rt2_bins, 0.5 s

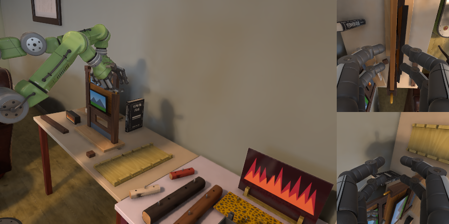R 610 -189 381, 73 -10 -68, -68 -22 -70, 24, tips 18 -20 146, 18 20 147, -18 20 147, -18 -20 147. L 677 81 327, 2 0 -100, -100 1 -2, 27, tips 19 22 147, 18 -22 147, -18 -21 146, -18 21 147. Base. Camera 50 -963 627, 71 61 -35, 68 -73 11

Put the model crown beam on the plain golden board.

0 128 128 128 128 128 128 206 128 128 128 128 128 128 128 128 128 128 128 128 83 175 129 124 116 135 142 128 138 128 128 118 128 128 118 128 128 138 128 128 128 128
